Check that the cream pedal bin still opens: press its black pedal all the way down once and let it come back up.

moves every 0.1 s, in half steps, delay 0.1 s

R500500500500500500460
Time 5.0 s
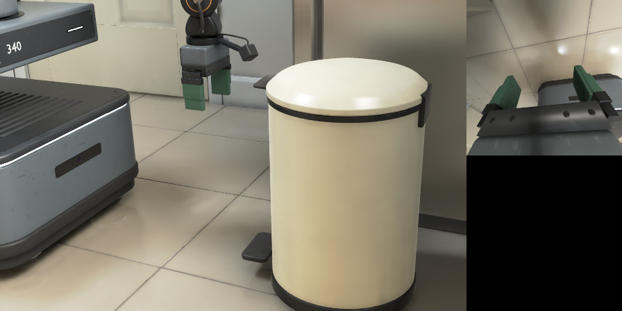C522 R482595549501600500455500411094e441470555

R502508492499500498460
R507518481500500494460
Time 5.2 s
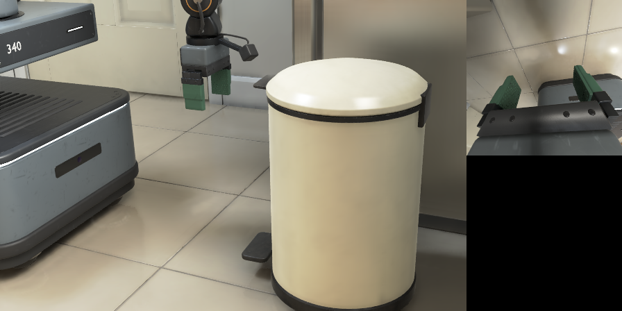C522 R482595549501600500455500411094e441470555

R514536464497502487500
R518554447495502480460
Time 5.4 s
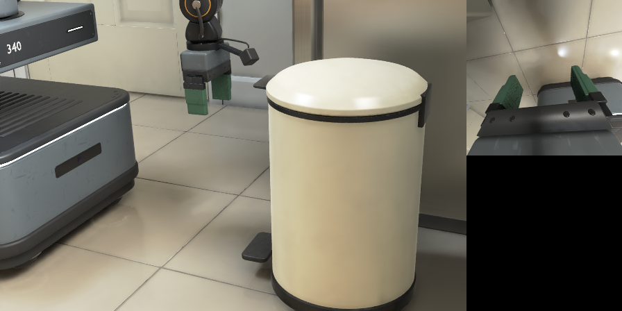C522 R483597546504600500455502411081e442472554

R523564438494500476460
R525566436492500475460
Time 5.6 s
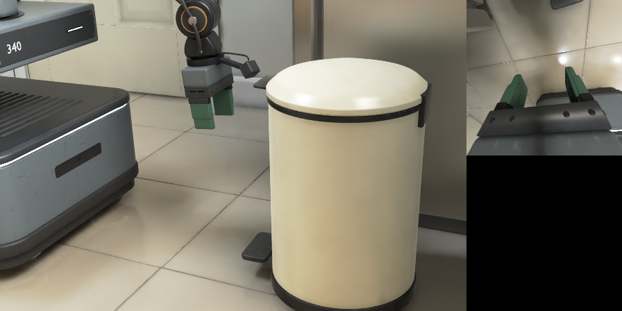C522 R486604540512599498454503411063e443476551

R527566437488500474460
R527568437486498474460
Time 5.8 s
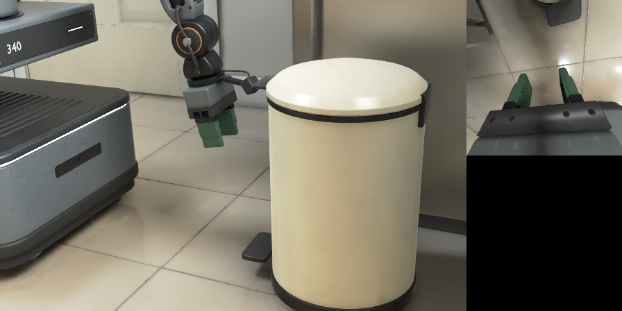C522 R489612533521598494455505411045e445483546

R528568439484498473460
R529570437483498471500
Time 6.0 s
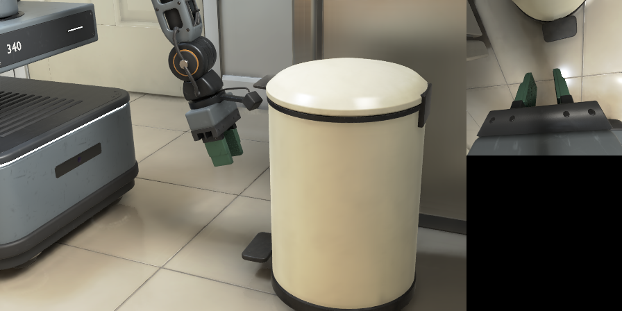C522 R492621524533594488456504410023e447495540

R527566443480496472500
R528562449480496474500
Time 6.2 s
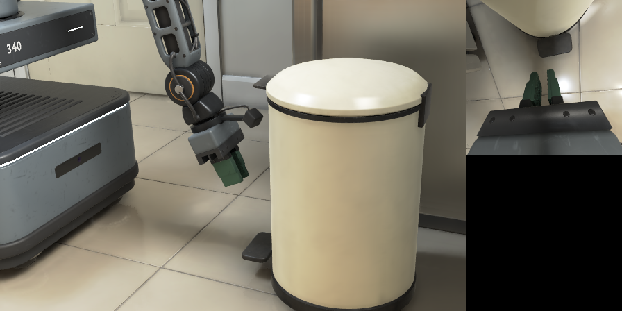C522 R495627519541590484457503410009e447499539

R523550460485498478500
R514532477490498485500
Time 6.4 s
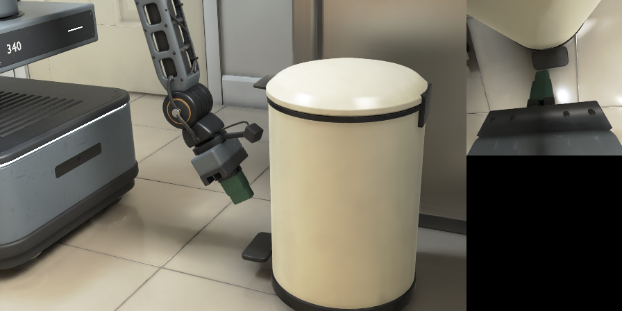C522 R498633514549585478458501409000e447508536

R507514489494500492500
R503506495
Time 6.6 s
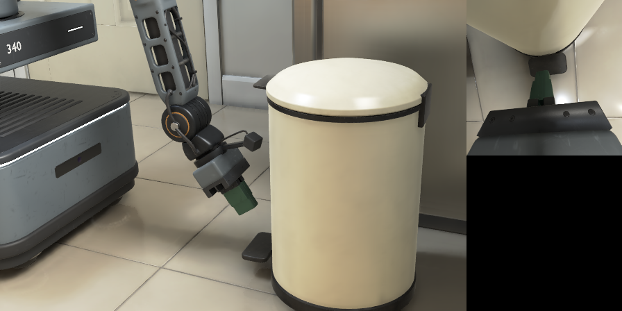C522 R499636512553582476459500409000e447514535

hold
R500500500
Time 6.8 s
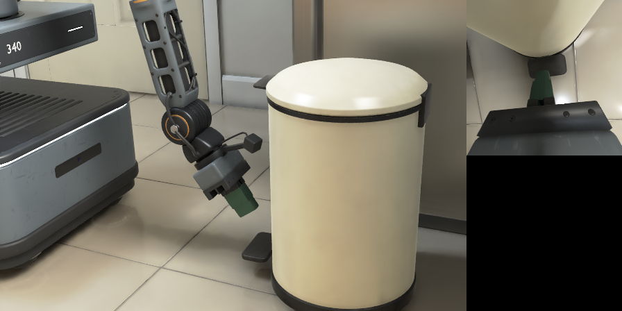C522 R499636512553581476458500409000e447515535

hold
R505506497
R512518493500498500500
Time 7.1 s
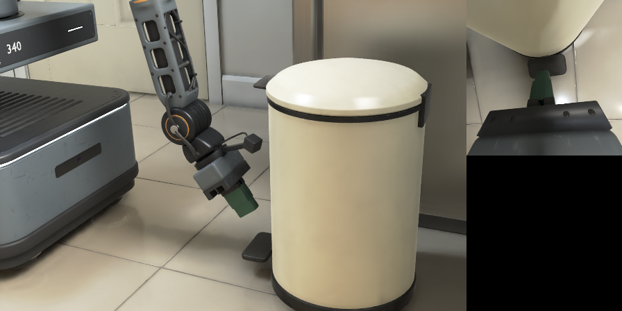C522 R499636512553581476458500409000e447515535

R518534488
R523546483
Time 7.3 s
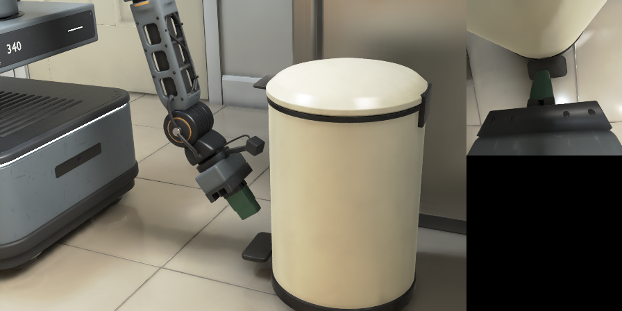C522 R500638511553581476459500409000e446518535

R518546486
R510538494
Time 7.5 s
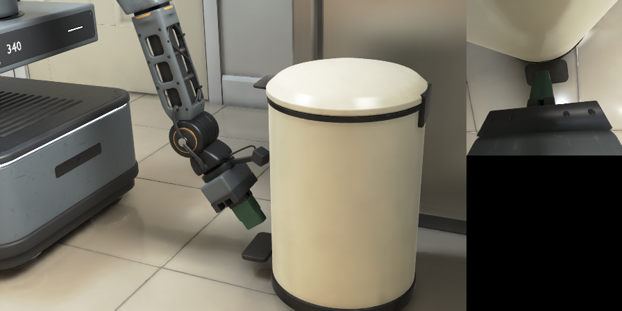C522 R503643509553581476459500409000e445524535

R504530499
R499532502
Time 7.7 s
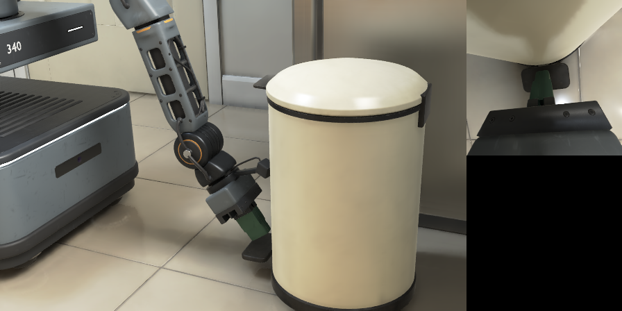C522 R504647508553581476459500409000e444530535

R498532501
R498542501
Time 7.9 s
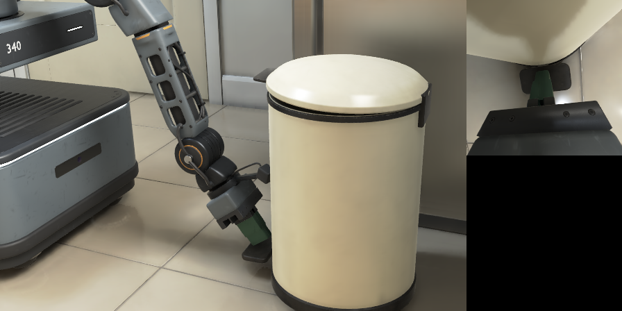C522 R504649509554581476459500409000e444533535

R498542501
R498536501
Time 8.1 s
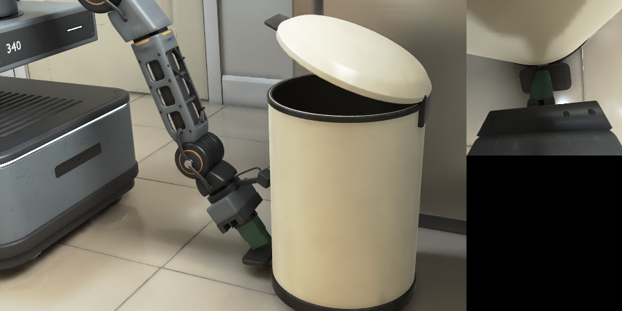C522 R504653509554581476459500409000e442538536

R498528501
hold
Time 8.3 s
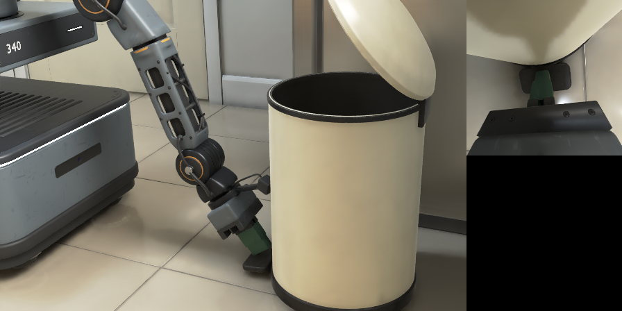C522 R504655509554581476459500409000e442539536

hold
R496504501500500500540
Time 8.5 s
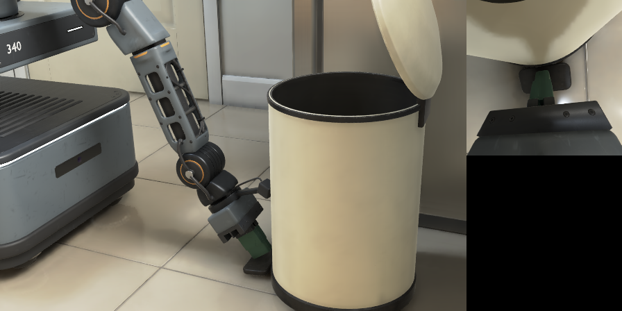C522 R504656508554581476459500409000e441541537

R496490501500500500540
R498472501500500500540
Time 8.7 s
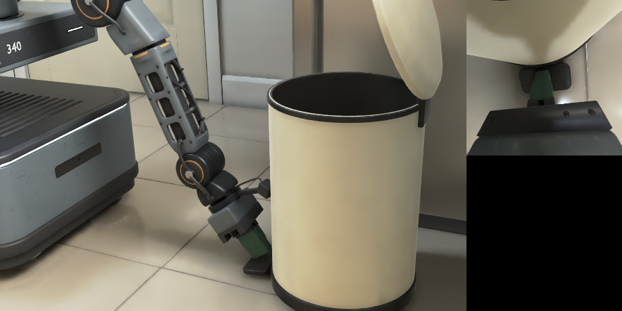C522 R504656508554581476459500409000e441541537

R500448500500500500540
R498438501500500500540
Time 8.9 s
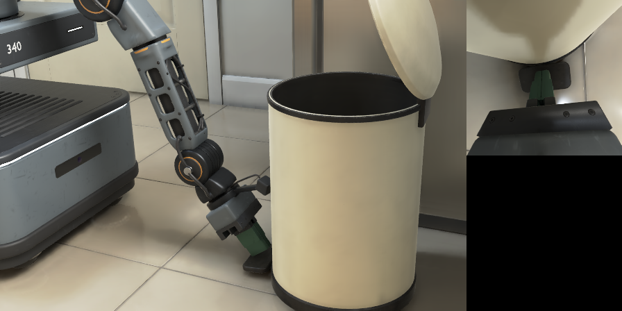C522 R504653509554581476459500409004e442537536

R488430507500500500540
R476426512500500500540
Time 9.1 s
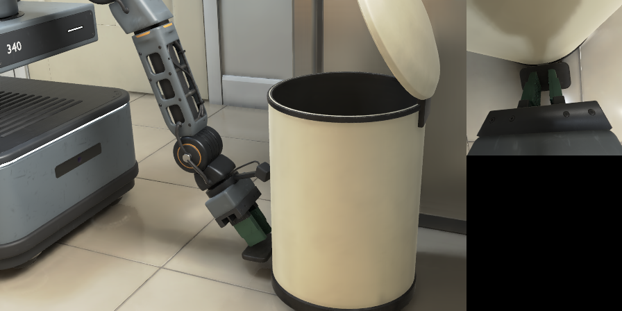C522 R503645509554581476459500409026e445524535

R467426516500500500540
R458432518500500500540
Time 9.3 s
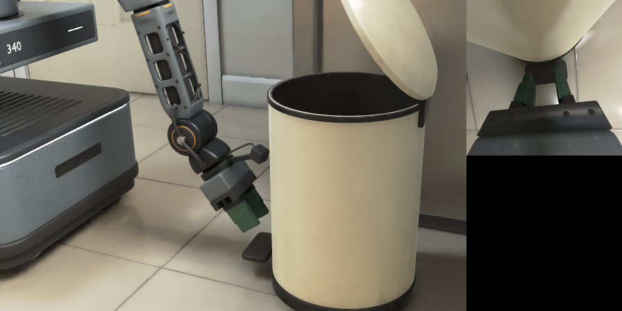C522 R501638510554581476459500409040e446519535

R455440521500500500540
R455450521500500500536
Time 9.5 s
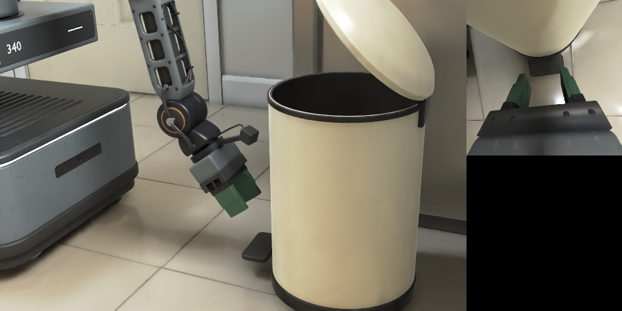C522 R497631512554581476459500409058e447509534

R464462518
R474474512
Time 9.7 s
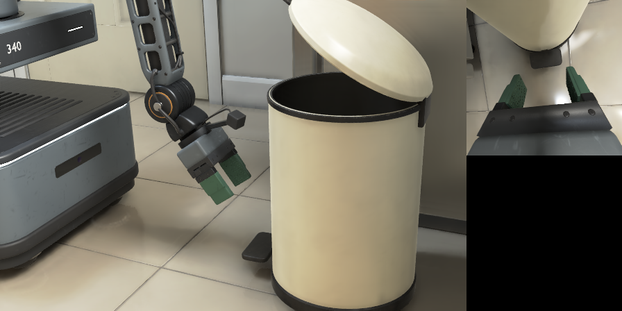C522 R491625514554581476459500409076e446502535

R486488507
hold
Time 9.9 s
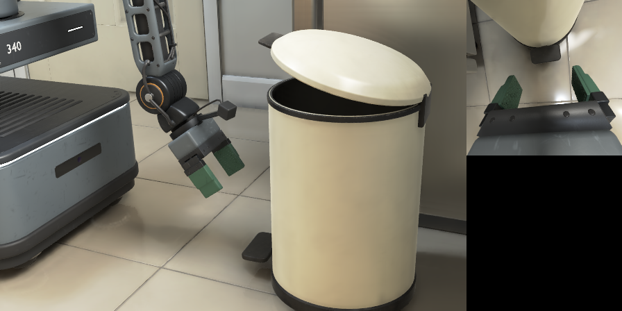C522 R489622516554581476459500409093e446498535

hold
R500500500
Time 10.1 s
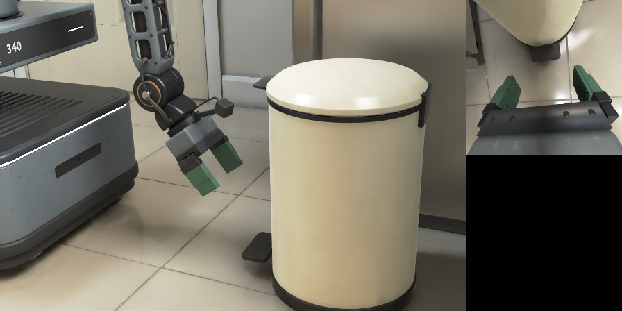C522 R488622516554581476459500409094e446498535

hold
hold
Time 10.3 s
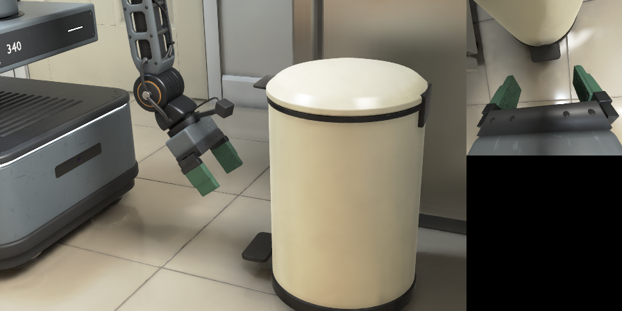C522 R488622516554581476459500409094e446498535

hold
hold
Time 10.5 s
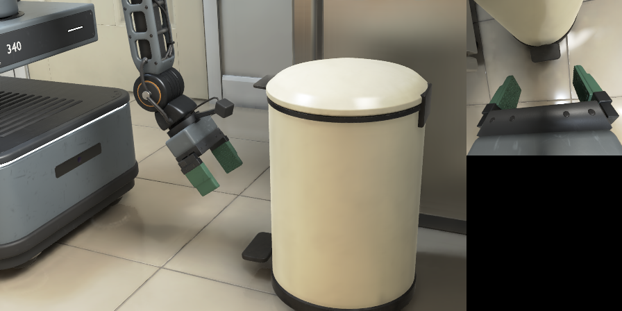C522 R488622516554581476459500409094e446498535

hold
hold
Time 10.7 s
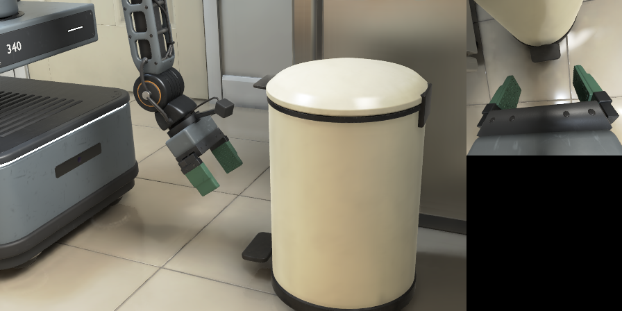C522 R488622516554581476459500409094e446498535

done
